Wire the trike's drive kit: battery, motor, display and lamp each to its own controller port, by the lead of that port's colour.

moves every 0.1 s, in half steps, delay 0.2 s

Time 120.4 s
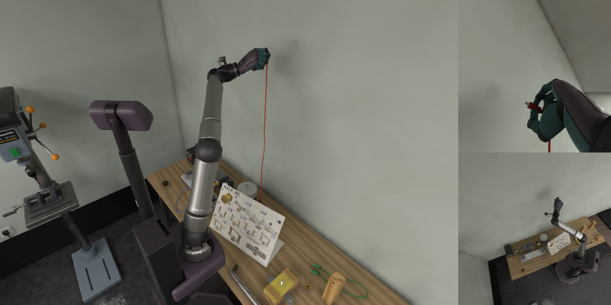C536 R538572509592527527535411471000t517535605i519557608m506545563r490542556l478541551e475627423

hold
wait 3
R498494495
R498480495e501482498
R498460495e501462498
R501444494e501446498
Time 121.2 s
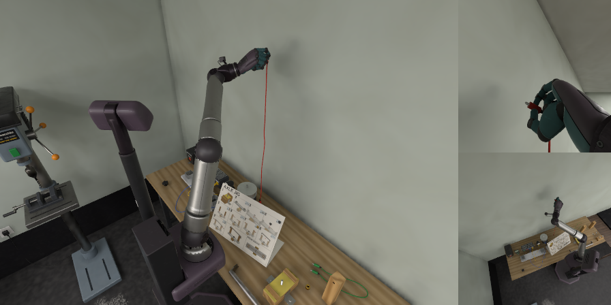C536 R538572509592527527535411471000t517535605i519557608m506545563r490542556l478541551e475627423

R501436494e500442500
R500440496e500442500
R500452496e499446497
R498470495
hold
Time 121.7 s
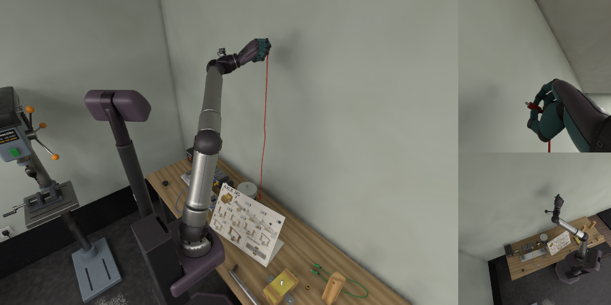C536 R538562509592527527535411471000t517535605i519557608m506545563r490542556l478541551e475617423

hold
R500496496
hold
hold
hold
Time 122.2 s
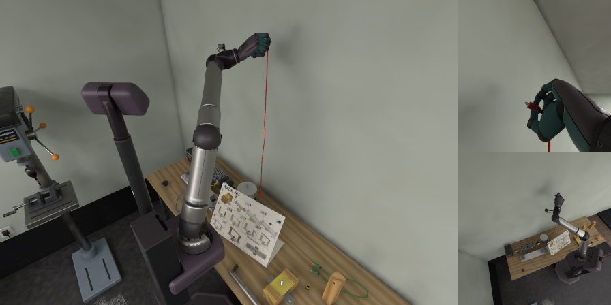C536 R538558509592527527535411471000t517535605i519557608m506545563r490542556l478541551e475613422

hold
B500501500
B500505500
B500512500
B499520500
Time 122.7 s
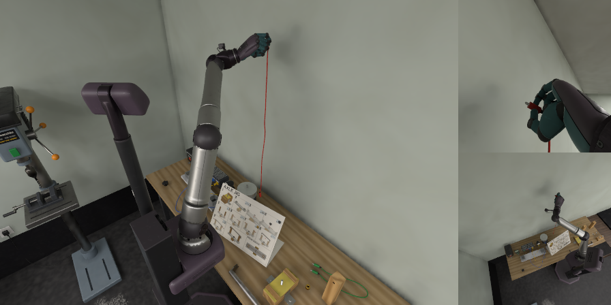C536 R538558509592527527535411471000t517535605i519557608m506545563r490542556l478541551e475613423

B499527500
B499533500
B499539500
B498544500
Rt504520488i505479484r500501499l500501500 B498550500
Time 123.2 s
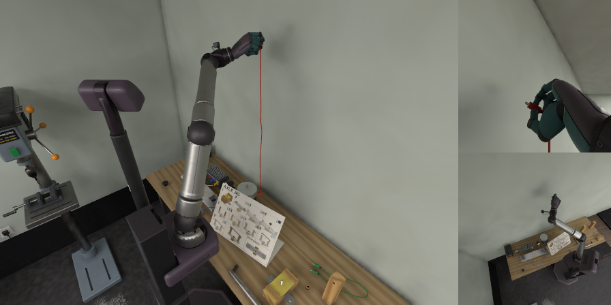C536 R531558517592527528535411471000t517535605i519557608m506545563r490542556l478541551e468613432

B498554500
B498558500
B498561500
B498564499
B498566499
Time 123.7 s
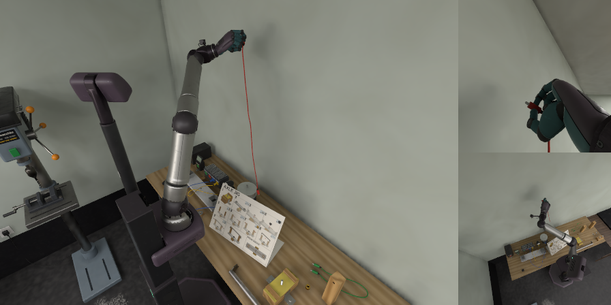C536 R513558539592527528535411471001t518535605i519557607m506545563r490543556l478542551e450613453

B498567500
B498567500
B498567500
B498565500
B498563500
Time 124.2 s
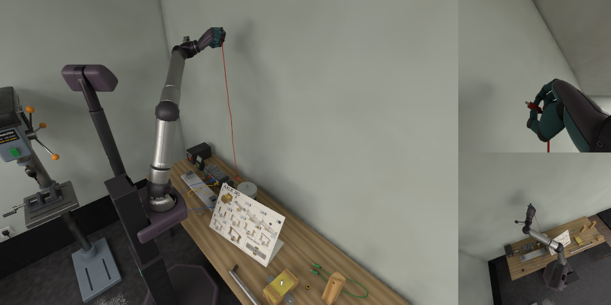C536 R490558566592527527535411471001t518535605i519557607m506545563r490543556l478542551e427613480

B498560500
B498557500
B498553500
B499548500
B499543500
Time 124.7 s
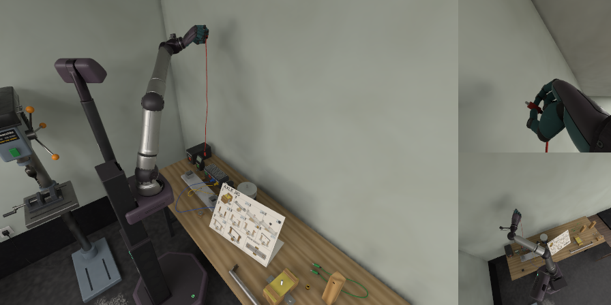C536 R468558592592527527535411471001t518535605i519557607m506545563r490543556l478542551e405613506

B499537499
B499531499
B499524500
B499517500
B500510500
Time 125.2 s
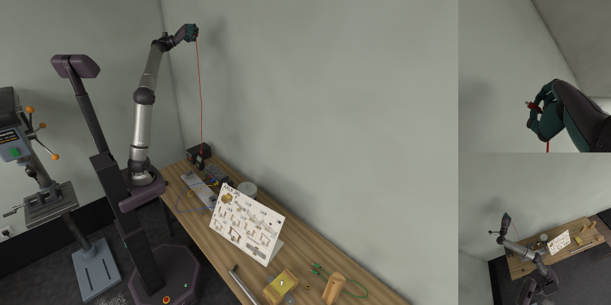C536 R455558608592527527535411471001t518535605i519557607m506545563r490543556l478542551e391613523

hold
hold
hold
hold
hold
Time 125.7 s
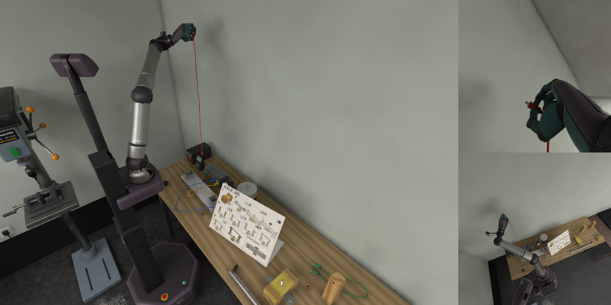C536 R452558613592527527535411471001t519535605i519557607m506545563r490543556l478542551e388613527

hold
hold
hold
hold
hold
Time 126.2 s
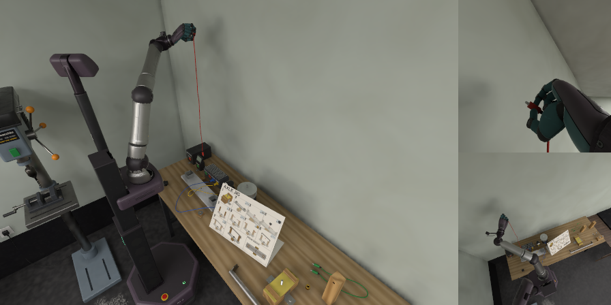C536 R451558613592527527535411471001t519535605i519557607m506545563r490543556l478542551e388613527

hold
hold
hold
Rt502520488
hold
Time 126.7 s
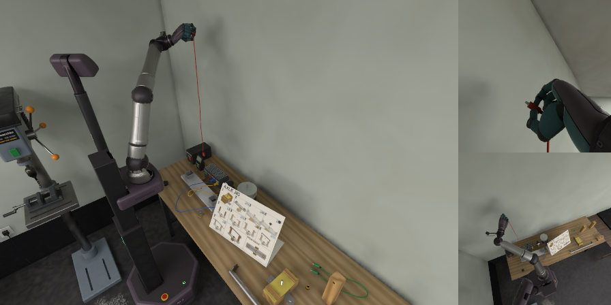C536 R451558613592527527535411471001t519535605i519557607m506545563r490543556l478542551e388613527

hold
hold
hold
hold
hold
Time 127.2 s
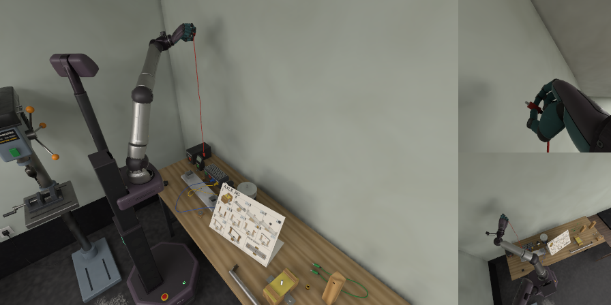C536 R451558613592527527535411471001t518535605i519557607m506545563r490543556l478542551e388613527

hold
hold
hold
hold
hold
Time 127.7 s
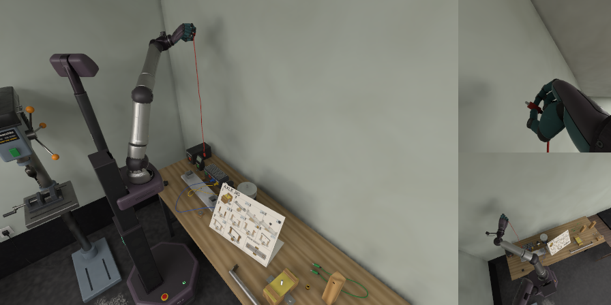C536 R451558613592527527535411471001t518535605i519557607m506545563r490543556l478542551e388613527

hold
hold
hold
hold
hold
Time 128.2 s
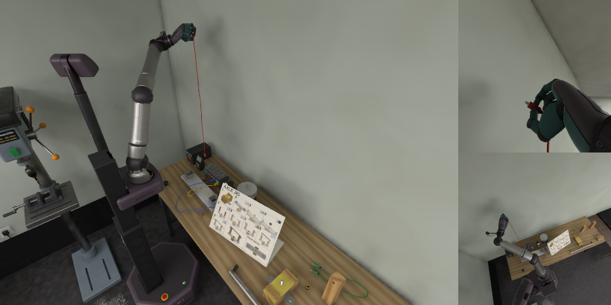C536 R451558613592527527535411471001t518535605i519557607m506545563r490543556l478542551e388613527

hold
hold
hold
hold
hold
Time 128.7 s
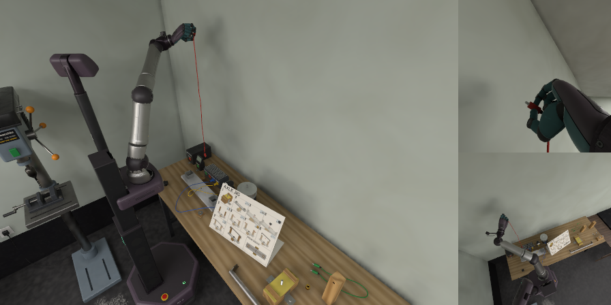C536 R451558613592527527535411471001t518535605i519557607m506545563r490543556l478542551e388613527

hold
hold
hold
hold
hold
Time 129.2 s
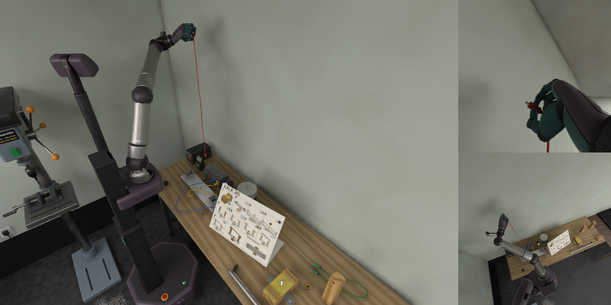C536 R451558613592527527535411471001t518535605i519557607m506545563r490543556l478542551e388613527

hold
hold
Rt501520488i505479483
hold
hold
hold
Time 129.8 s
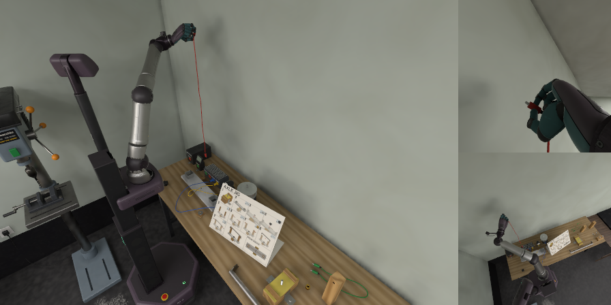C536 R451558613592527527535411471001t518535605i519557607m506545563r490543556l478542551e388613527

hold
hold
hold
hold
hold
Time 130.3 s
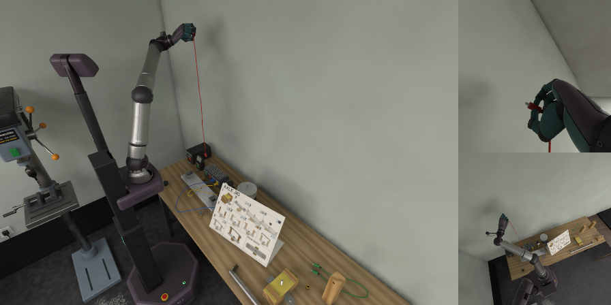C536 R451558613592527527535411471000t516535605i519557607m506545563r490543556l478542551e388613527

hold
hold
hold
R496498496
R493498496502498501500
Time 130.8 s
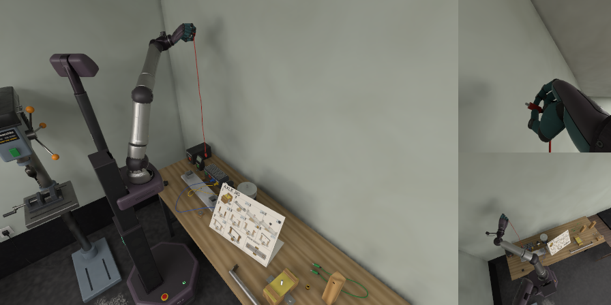C536 R451558613592527527535411471000t516535605i519557607m506545563r490543556l478542551e388613527

R485498499501496503500
R478498500503492504500
R470498503502490505500
R461496503504488506500
R453496505505484507500
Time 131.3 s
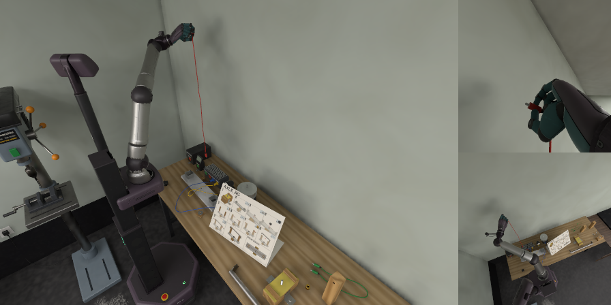C536 R449558614591528530537412471000t516535605i519557607m506545563r490543556l478542551e387613526

R445496508506482510500
R436496508506480510500
R428496511505478512500
R419496515504476513500
R409496517504476513500
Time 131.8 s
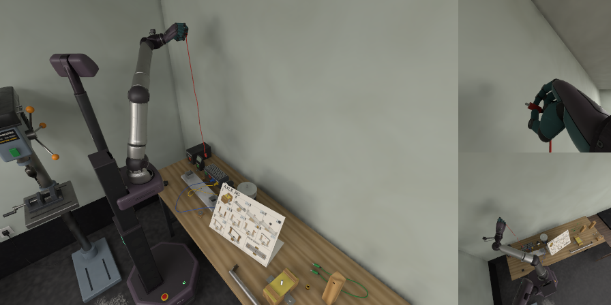C536 R440558616586532540544415472000t516535605i519557607m506545563r490543556l478542551e385611524

R402496518504476513500
R395498521504476513500
R388496522503476513500
R382500526502476514500
R377506528502476514500
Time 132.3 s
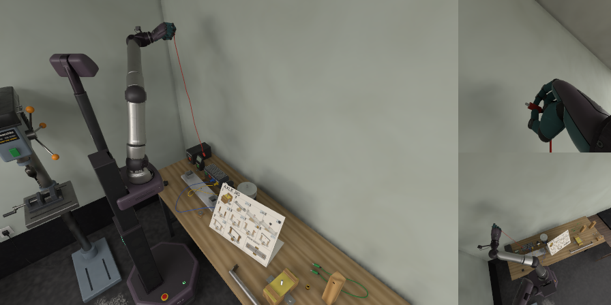C536 R418558622574538556557421479000t516535605i519557607m506545563r490543556l478542551e381611524

R377514528502478514500
R380526525502478514500
R387538524500476513500
R396550520500476513500
R404562517500478513500
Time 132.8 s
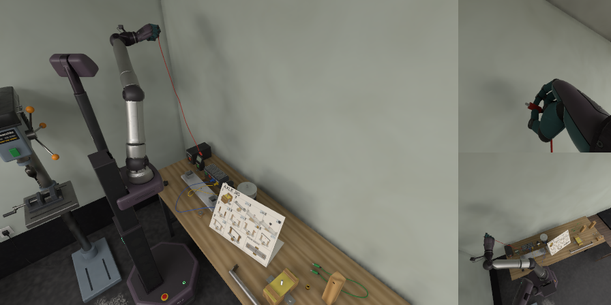C536 R393561629560544567567427488000t516535605i519557607m506545563r490543556l478542551e376612530

R411576516499478511500t505520488i505479484
R419586515499480511500
R428594513497482510500
R436594511497484510500
R446592509498488508500
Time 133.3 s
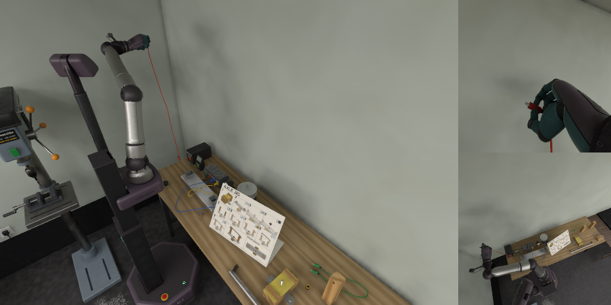C536 R374575633545548575574432499001t517535605i519557607m506545563r490543556l478542551e375611527

R453586508498488508500
R463574506
R471560504497492505500
R479542501498494504500
R487528500
